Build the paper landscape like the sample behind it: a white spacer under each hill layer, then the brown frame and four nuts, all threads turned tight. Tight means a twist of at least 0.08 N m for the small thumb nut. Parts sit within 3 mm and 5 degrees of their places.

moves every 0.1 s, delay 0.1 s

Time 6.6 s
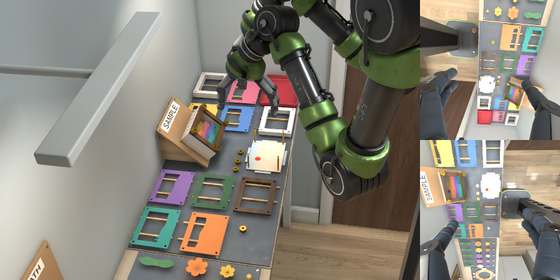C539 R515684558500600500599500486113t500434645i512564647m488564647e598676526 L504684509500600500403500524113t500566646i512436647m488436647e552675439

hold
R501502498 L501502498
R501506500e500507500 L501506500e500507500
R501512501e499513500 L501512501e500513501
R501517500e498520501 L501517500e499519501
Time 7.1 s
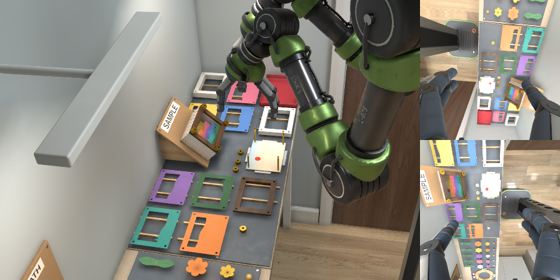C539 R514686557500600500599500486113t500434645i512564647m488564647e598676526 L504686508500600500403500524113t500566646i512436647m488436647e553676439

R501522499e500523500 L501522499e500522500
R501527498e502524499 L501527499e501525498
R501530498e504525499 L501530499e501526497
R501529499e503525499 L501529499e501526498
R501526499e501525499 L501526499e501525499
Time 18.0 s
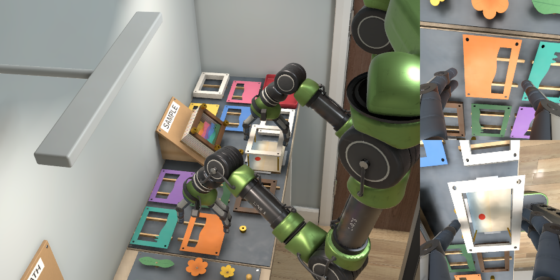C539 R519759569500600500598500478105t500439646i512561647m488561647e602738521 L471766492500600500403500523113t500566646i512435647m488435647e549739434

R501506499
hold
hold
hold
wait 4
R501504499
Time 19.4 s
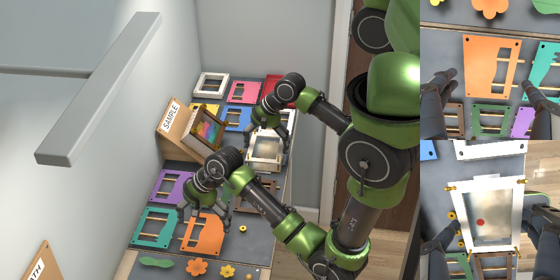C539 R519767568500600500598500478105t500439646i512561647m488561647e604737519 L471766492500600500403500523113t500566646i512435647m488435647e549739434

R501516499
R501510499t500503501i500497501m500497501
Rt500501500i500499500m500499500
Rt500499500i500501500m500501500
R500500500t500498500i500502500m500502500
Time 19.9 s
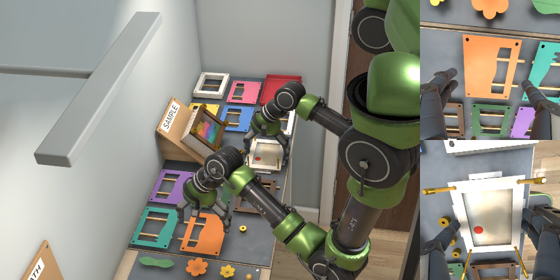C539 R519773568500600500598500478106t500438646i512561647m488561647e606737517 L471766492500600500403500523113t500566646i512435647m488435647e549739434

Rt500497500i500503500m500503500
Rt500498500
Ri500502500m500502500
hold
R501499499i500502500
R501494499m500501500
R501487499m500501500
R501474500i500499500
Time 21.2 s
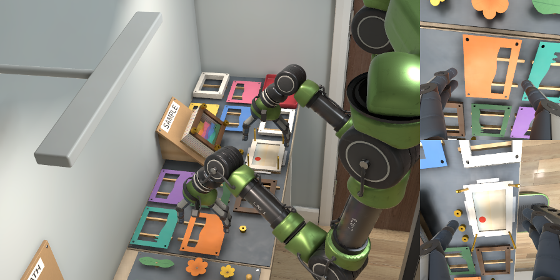C539 R519759571499600500598501478113t500435646i512564647m488565647e600738521 L471766492500600500403500523113t500566646i512435647m488435647e549739434

R501497560
R498499565
R491501564
R481503561
R467505552
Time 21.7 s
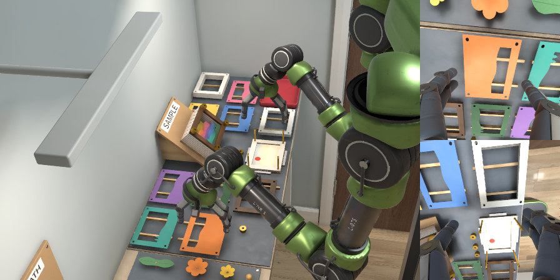C539 R519756596499600500598500478113t500434646i512564647m488565647e585740533 L471766492500600500403500523113t500566646i512435647m488435647e549739434

R455507543
R445509531
R440510523
R438510518
R439510515
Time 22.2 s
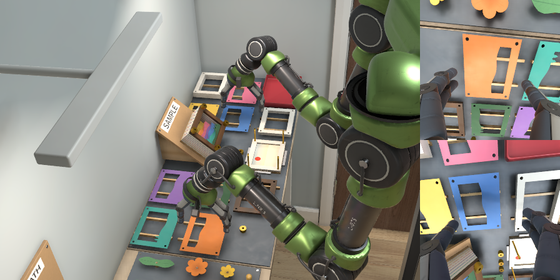C539 R500760616500600499598500478113t500434646i512564647m488565647e569736551 L471766493500600500403500523113t500566646i512435647m488435647e549739434

R445509513
R451508511
R460506509
R468504507
R478503504
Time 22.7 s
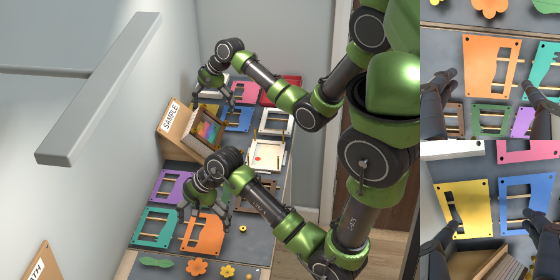C539 R476765624500600500598500478113t500434646i512564647m488565647e554729562 L471766493500600500403500523113t500566646i512435647m488435647e549739434

R487501502
R494500500
hold
hold
hold
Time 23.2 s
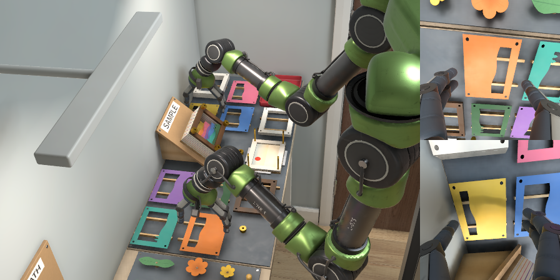C539 R470766626500600500598500478113t500434646i512564647m488565647e550726564 L471766492500600500403500523113t500566646i512435647m488435647e549739434

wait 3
R500505499
R500511499
R500516499
R500516499
R501513499
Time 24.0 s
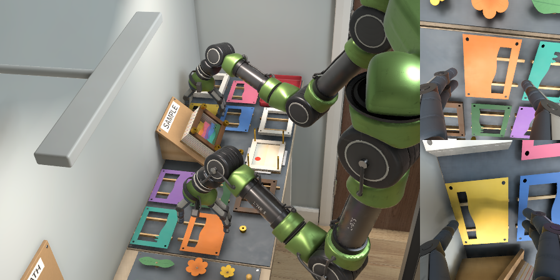C539 R469770626500600500598500478113t500434646i512564647m488565647e550726564 L471766492500600500403500523113t500566646i512435647m488435647e549739434

R501508499
R502503499
R504503498
R506502498
R508502498
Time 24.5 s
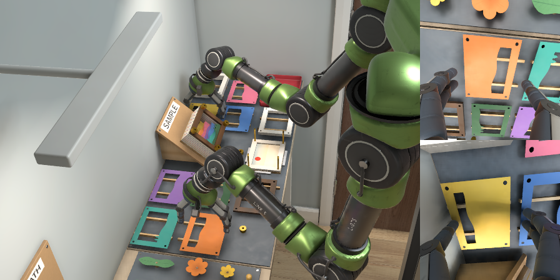C539 R470772626500600500598500478113t500434646i512564647m488565647e550727564 L471766492500600500403500523113t500566646i512435647m488435647e549739434

R508502498
R507502498
R504498498m500499500
R501495499
R495494500
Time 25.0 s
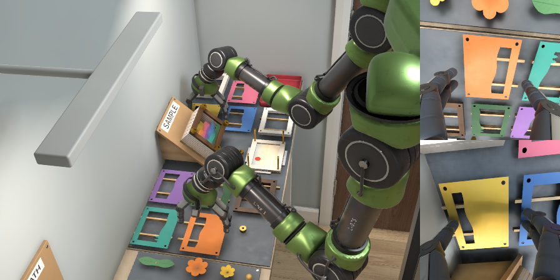C539 R472772625500600500598500478113t500434646i512564647m488564647e552728563 L471766492500600500403500523113t500566646i512435647m488435647e549739434

R489494502
R487495501m500501500
R490496501
R495498500
hold
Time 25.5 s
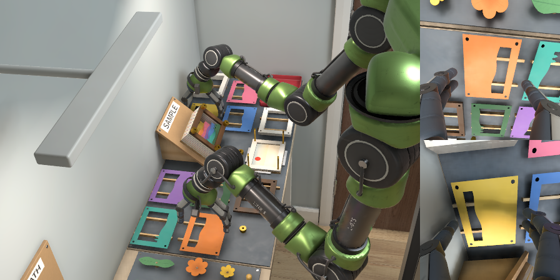C539 R468771626500600500598500478113t500434646i512564647m488565647e549726565 L471766492500600500403500523113t500566646i512435647m488435647e549739434

hold
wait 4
R501502499
R501505499
R501508499
R500509499
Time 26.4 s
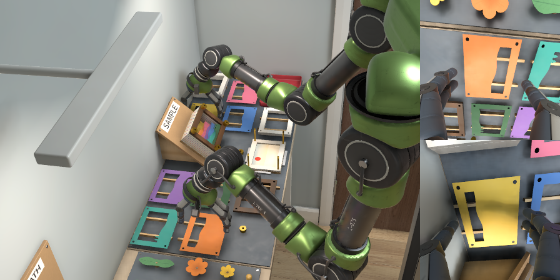C539 R467771626500600500598500478113t500434646i512564647m488565647e549726565 L471766492500600500403500523113t500566646i512435647m488435647e549739434

R500507499
R500504499
hold
hold
R501500499
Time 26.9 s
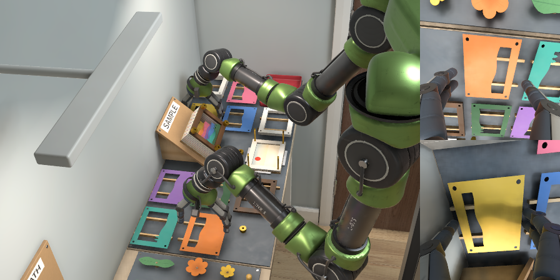C539 R467775626500600500598500478113t500435646i512564647m488565647e549726565 L471766492500600500403500523113t500566646i512435647m488435647e549739434

Ri500499500m500499500
Rt500504501i500496501m500496501
Rt500506501i500495501m500495501
hold
R501497499i500495501
R501494500t500503501i500495501m500496501
R504486501t500504500
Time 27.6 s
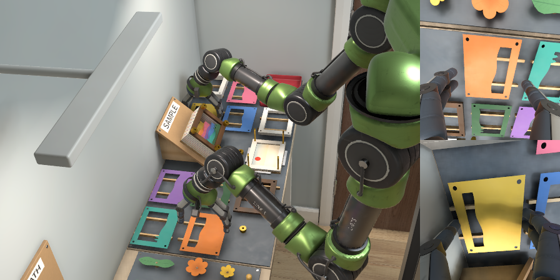C539 R467774626500600500598500478106t500439646i512561647m488562647e549725565 L471766492500600500403500523113t500566646i512435647m488435647e549739434

R509477502i500497500
R520472501
R535474497i500497500m500496500
R549479493t500504501i500496501
R558483490t500505501
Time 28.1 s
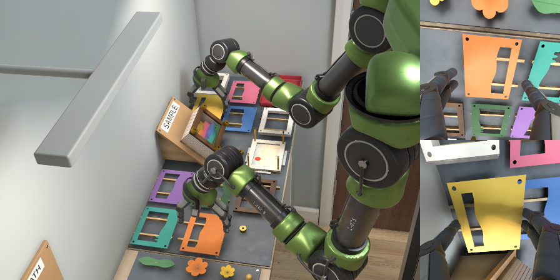C539 R476765626499600500598501478105t500439646i512561647m488561647e552727564 L471766492500600500403500523113t500566646i512435647m488435647e549739434

R562485489
R564486488
R565486488
R565486487
R561487481
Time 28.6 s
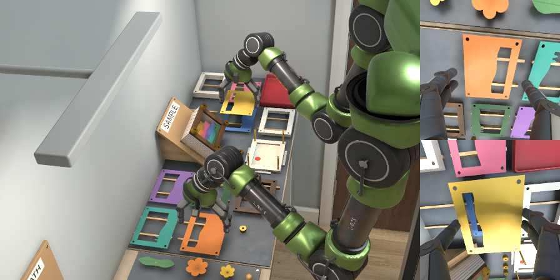C539 R503759621499600501598501478104t500439646i512561647m488561647e568735554 L471766492500600500403500523113t500566646i512435647m488435647e549739434

R555488472
R543490460
R528492448
R515495444
R507496446
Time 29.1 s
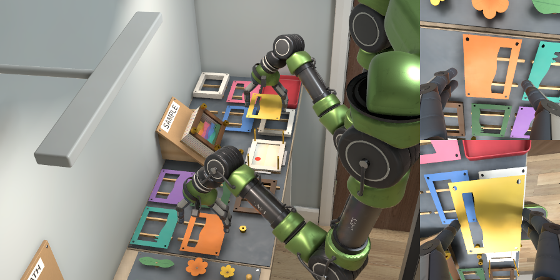C539 R522754604499600501598501478104t500439646i512561647m488561647e581739539 L471766492500600500403500523113t500566646i512435647m488435647e549739434

R503497454
R501498462
R501499472
R501499481
R501499489
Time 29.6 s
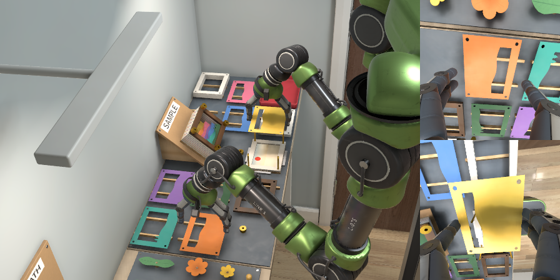C539 R522753586500600501598500478104t500439646i512561647m488561647e590740527 L471766492500600500403500523113t500566646i512435647m488435647e549739434

hold
hold
hold
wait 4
R500500494
R499502487
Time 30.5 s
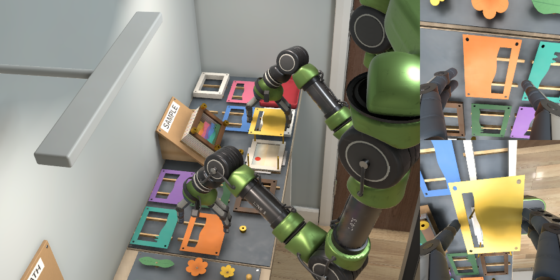C539 R522753584500600500598500478104t500439646i512561647m488561647e591740525 L471766492500600500403500523113t500566646i512435647m488435647e549739434

R497504476501501500500
R496506468
R495508465
R496510469
R497511478
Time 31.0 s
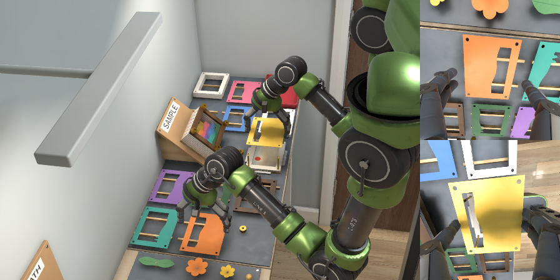C539 R520756573500600501597500477104t500439646i512561647m488561647e598739522 L471766492500600500403500523113t500566646i512435647m488435647e549739434

R498511487
R500509494
R500507497
R501506499
R501505499
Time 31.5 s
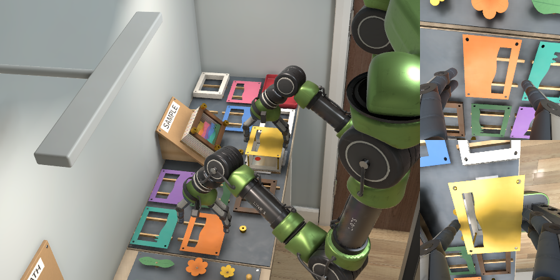C539 R519760568500600501597500477104t500439646i512561647m488561647e603738520 L471766492500600500403500523113t500566646i512435647m488435647e549739434

R501503500
R501501500
hold
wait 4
R501503499
R501508499
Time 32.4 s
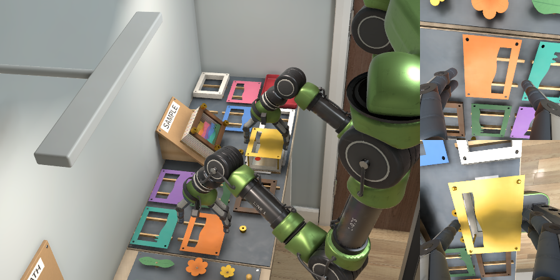C539 R519762569500600501597500477104t500439646i512561647m488561647e603738520 L471766492500600500403500523113t500566646i512435647m488435647e549739434

R501516499
R501522499
R500522500
R501520500
R501514500
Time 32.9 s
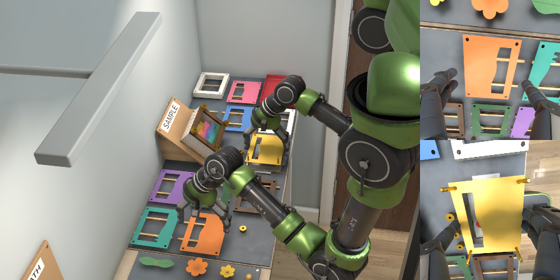C539 R519769568500600501597500477104t500439646i512561647m488561647e605737518 L471766492500600500403500523113t500566646i512435647m488435647e549739434

R501509499t500504501i500498500
R500504499t500501500i500499500m500499500
Rt500499500i500501500m500501500
Rt500498500i500502500m500502500
R501500500t500498500i500502500m500502500
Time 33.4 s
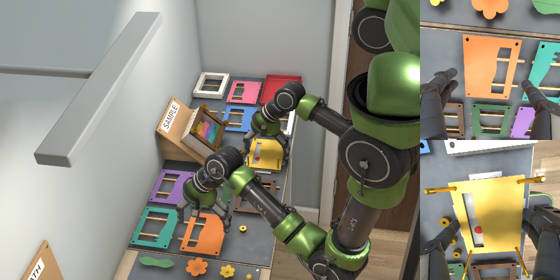C539 R519773568500600501597500477106t500439646i512561647m488561647e606737518 L471766492500600500403500523113t500566646i512435647m488435647e549739434

hold
R501499500
R501494499t500499500i500501500m500501500
R501486499
R501473500t500499500m500501500
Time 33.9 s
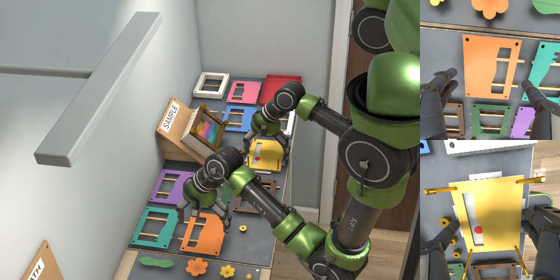C539 R519773568500600501597500477109t500437646i512563647m488563647e606737518 L471766492500600500403500523113t500566646i512435647m488435647e549739434

R501463501t500499500
R502461506t500499500
R505467514t500499500i500501500
R509479529
R514491544
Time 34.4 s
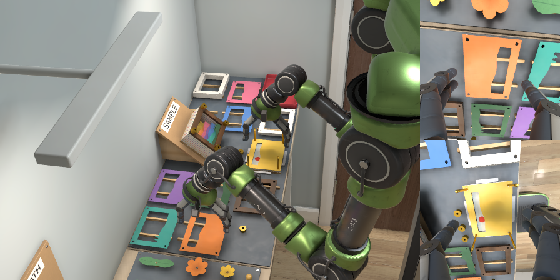C539 R519759570499600501597501477112t500435646i512564647m488564647e601738520 L471766492500600500403500523113t500566646i512435647m488435647e549739434

R517501555
R518506560
R516510557500500500500
R514511551
R511511541
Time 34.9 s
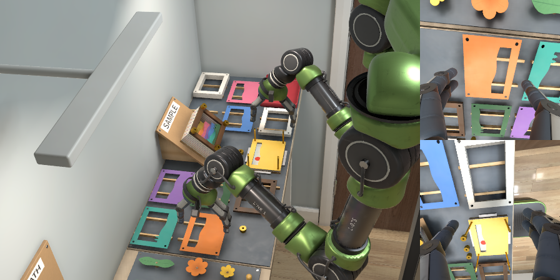C539 R527758593499600500597501477113t500435646i512565647m488564647e590740525 L471766492500600500403500523113t500566646i512435647m488435647e549739434

R508510532
R505508521
R503505513
R502502506
hold
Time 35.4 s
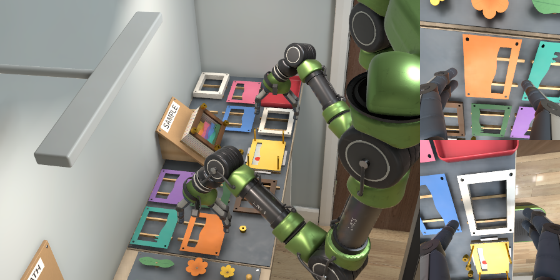C539 R531763607499600500597501477113t500435646i512565647m488564647e585740532 L471766492500600500403500523113t500566646i512435647m488435647e549739434

hold
hold
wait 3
R501503501500499500500
R502507503
R502513504
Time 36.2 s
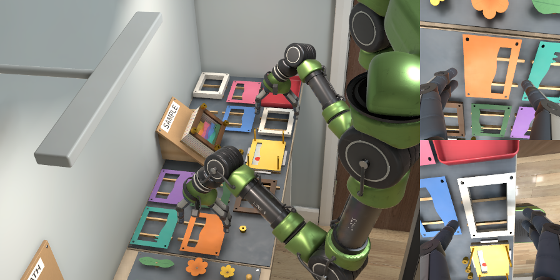C539 R531764608500600500597500478113t500435646i512565647m488564647e585740532 L471766492500600500403500523113t500566646i512435647m488435647e549739434

R501517504
R501517502
R501514501500500500500
R501510500
R501506499
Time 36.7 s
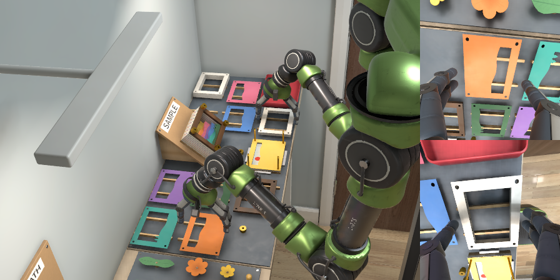C539 R531771610500600500598500478113t500435646i512565647m488564647e586740532 L471766492500600500403500523113t500566646i512435647m488435647e549739434

R501503499
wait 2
Rt500503500i500497500m500496500
Rt500504500i500496500
Ri500496500
Ri500499500
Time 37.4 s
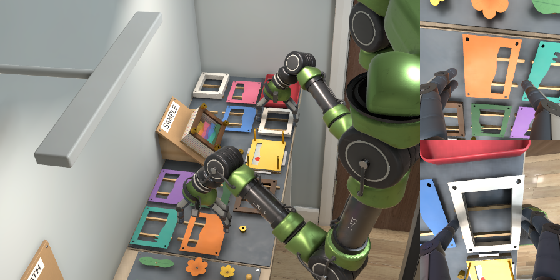C539 R531772610500600500598500478107t500437646i512562647m488561647e586740531 L471766492500600500403500523113t500566646i512435647m488435647e549739434

Rt500505501i500497501m500496501
hold
Rt500506501i500496501m500495501
R501495499
R501490499
R500480499m500495501
R500471498
R499463494
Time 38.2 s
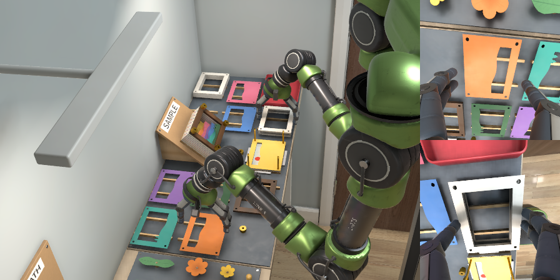C539 R531769610500600500598500478105t500439646i512561647m488561647e585740532 L471766492500600500403500523113t500566646i512435647m488435647e549739434

R497461486
R493468473
R490478461
R488488455
R488493455
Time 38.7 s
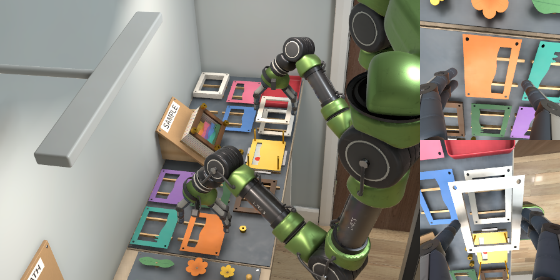C539 R528755602500600500598500478105t500439646i512561647m488561647e585740532 L471766493500600500403500523113t500566646i512435647m488435647e549739434

R489496461
R492497468
R494498478
R497499486
R499499493
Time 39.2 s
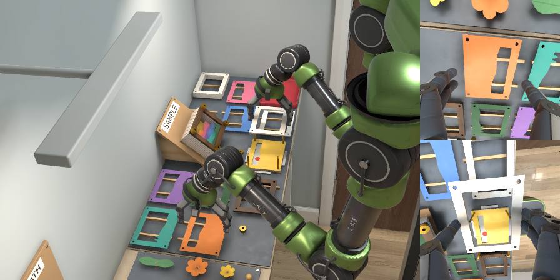C539 R523753586500600501598500478105t500439646i512561647m488561647e591740526 L471766492500600500403500523113t500566646i512435647m488435647e549739434

R500499496
hold
hold
hold
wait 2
R500500495
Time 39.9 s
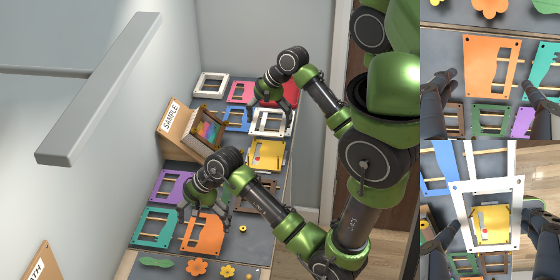C539 R522753584500600500598500478105t500439646i512561647m488561647e591740525 L471766492500600500403500523113t500566646i512435647m488435647e549739434

R499501488
R497503477
R495504468
R494506465
R495508469
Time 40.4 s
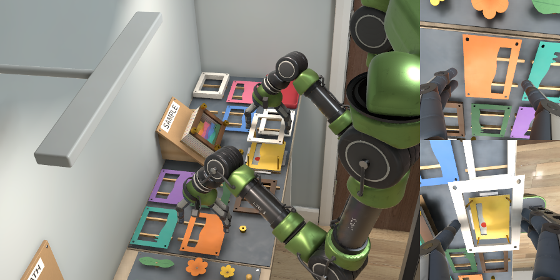C539 R521754576500600500598500478105t500439646i512561647m488561647e595739523 L471766492500600500403500523113t500566646i512435647m488435647e549739434

R497510478
R499510487
R500508494
R500506498
R500505499
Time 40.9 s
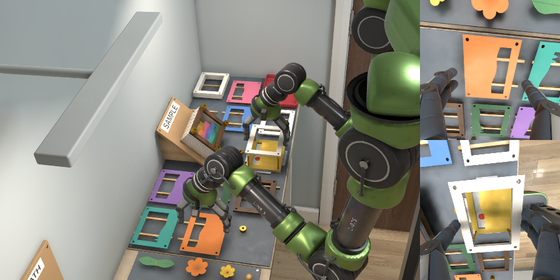C539 R519758568500600500598500478105t500439646i512561647m488561647e602738521 L471766492500600500403500523113t500566646i512435647m488435647e549739434

R501506499
hold
hold
hold
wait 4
R501503499 L501503498
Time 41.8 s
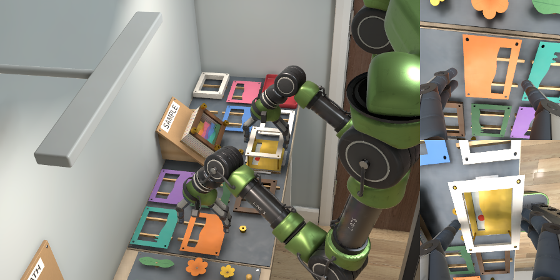C539 R519760568500600500598500478105t500439646i512561647m488561647e603738520 L471766492500600500403500523113t500566646i512435647m488435647e549739434

R501508499 L501507497
R501516499 L501513496
R501522500 L501516497
R500523500 L501517498500499500500
R500520500 L501514499
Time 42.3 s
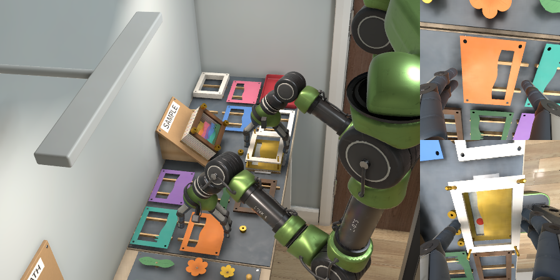C539 R519766568500600500598500478105t500439646i512561647m488561647e604737519 L471771491500600500403500523113t500566646i512435647m488435647e550739433

R501515499 L501510499
R501510499t500504500i500497500m500496500 L501506499
Rt500501500i500499500m500499500 L501503499
Rt500499500i500501500m500501500
Rt500498500i500502500m500502500
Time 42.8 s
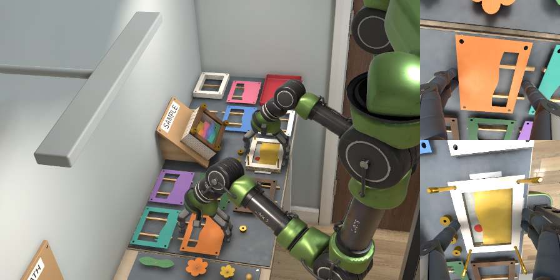C539 R519772568500600500598500478105t500439645i512561647m488561647e606737518 L471775491500600500402500522113t500566646i512435647m488435647e551739432

Ri500503500m500502500
Rt500499500i500502500
Rt500498500i500501500m500502500
hold
Rt500498500 Lt500496500i500504500m500504500
hold
Lt500497500i500501500m500501500
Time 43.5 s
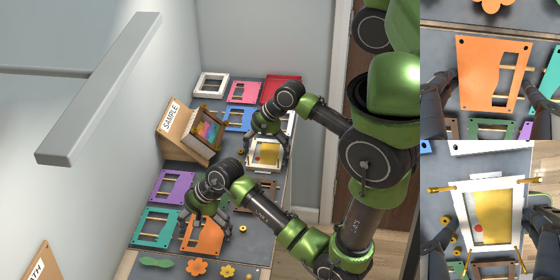C539 R519772568500600500598500478112t500435645i512564647m488564647e606737518 L471775491500600500402500522111t500564646i512436647m488437647e551739432

Ri500501500 Lt500496501i500503501m500503501
Lt500494501i500505501m500505501
R501494500
R501486500
R501474499 Li500505501m500505501
R501464500
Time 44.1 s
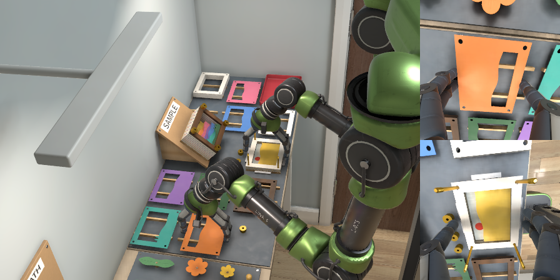C539 R519769568500600500598500478113t500434645i512565647m488564647e605737518 L471775491500600500402500522105t500560646i512438647m488438647e551739432

R503463507 L501496500
R506469517 L502490500
R511482532 L504481503
R514494546 L509474509
R517503556 L517472522
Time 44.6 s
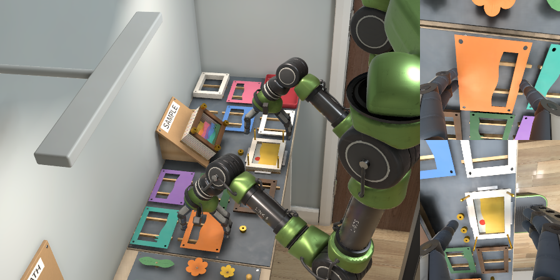C539 R521756576499600500598501478113t500434645i512565647m488564647e599738521 L472771492500600500402500522104t500561646i512439647m488439647e550739432

R517508560 L525475536
R516511556 L531478547
R513513550 L534481552
R510513540 L536483554
R508512531 L537484554
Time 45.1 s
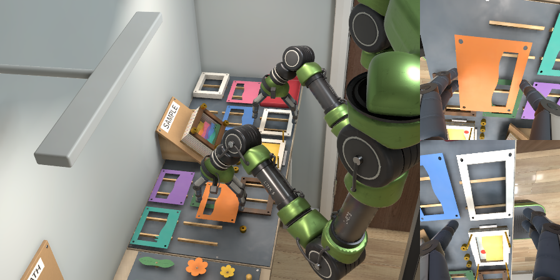C539 R529761600500600500598500478113t500434645i512565647m488564647e588740528 L484760509500600500402500522104t500561646i512439647m488439647e548738439

R505509520 L537485555
R503506512 L537487555
R502503505 L536490554
L535492552
L533494548
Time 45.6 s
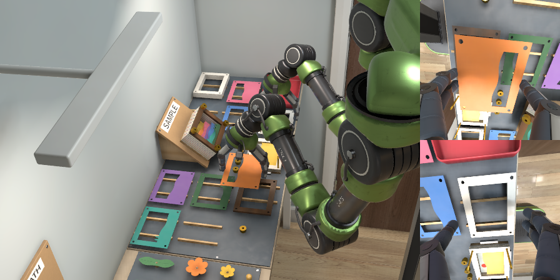C539 R531765608500600500598500478113t500434645i512565647m488564647e585740532 L501755534500600500402500522104t500561646i512439647m488439647e547734454

L529495542
L524496534
L519497527
L514498519
L509499511
